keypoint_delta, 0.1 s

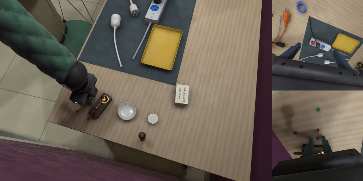R -202 670 235, 0 100 0, 32 0 95, 28. L 172 411 736, 0 100 0, -18 0 -98, 110. Camera 691, -3 93 37, 100 3 0

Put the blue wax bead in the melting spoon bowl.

R499506500501500500501500500 L500500501500500499500500499
